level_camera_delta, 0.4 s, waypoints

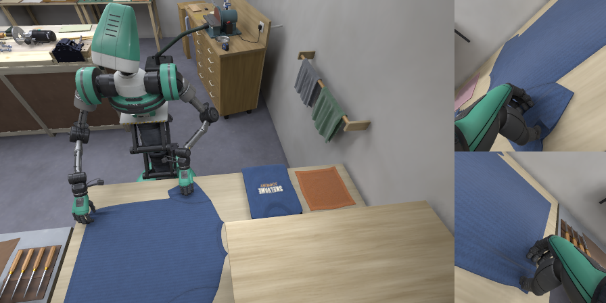R -674 1111 483, -1 100 -1, 12 -1 -99, 36, tips 15 21 124, 21 72 125, 4 72 125, -12 72 122, -28 74 109. L -217 1111 646, 0 100 -1, -11 1 99, 40, tips 15 -18 124, 21 -73 125, 4 -74 125, -12 -72 122, -28 -75 109. Base. Camera 1126, 2 77 64, 100 -2 0

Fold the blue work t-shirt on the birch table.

R500504500500501499475t501520495i500488498m500493499r500493500l500493500 L500504500499500500460t503471493i500516496m500511498r500507500l500509500 B500500499
